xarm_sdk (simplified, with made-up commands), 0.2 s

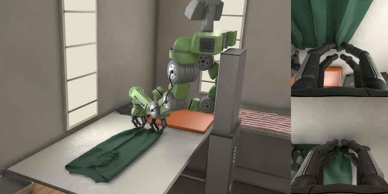R 336 -174 19, 0 -7 -100, -100 0 0, 5, tips 18 -9 146, 18 12 146, -18 16 146, -18 -14 146. L 474 -179 23, 0 -26 -97, 100 -1 0, 10, tips 18 11 147, 18 -15 147, -18 -10 147, -18 9 147. Base. Camera -345 1538 779, 40 -87 -28, -90 -42 3
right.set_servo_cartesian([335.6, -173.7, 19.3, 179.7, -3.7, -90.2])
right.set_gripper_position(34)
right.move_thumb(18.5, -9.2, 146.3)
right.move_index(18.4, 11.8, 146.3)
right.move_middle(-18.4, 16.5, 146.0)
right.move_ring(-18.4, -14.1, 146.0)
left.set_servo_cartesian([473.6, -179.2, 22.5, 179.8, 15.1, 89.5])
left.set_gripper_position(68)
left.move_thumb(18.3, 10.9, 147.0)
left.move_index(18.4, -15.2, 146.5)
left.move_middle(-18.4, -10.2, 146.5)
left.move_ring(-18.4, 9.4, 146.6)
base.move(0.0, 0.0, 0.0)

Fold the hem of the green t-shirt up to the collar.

right.set_servo_cartesian([338.1, -173.7, 17.8, 179.7, -3.9, -90.2])
right.set_gripper_position(3)
right.move_thumb(18.4, -5.2, 146.3)
right.move_index(18.4, 7.8, 146.3)
right.move_middle(-18.4, 12.6, 146.0)
right.move_ring(-18.4, -10.5, 146.0)
left.set_servo_cartesian([470.4, -178.7, 16.7, 180.0, 15.2, 89.5])
left.set_gripper_position(0)
left.move_thumb(18.3, 10.3, 146.9)
left.move_index(18.4, -10.2, 146.5)
left.move_middle(-18.4, -5.2, 146.5)
left.move_ring(-18.4, 4.4, 146.6)
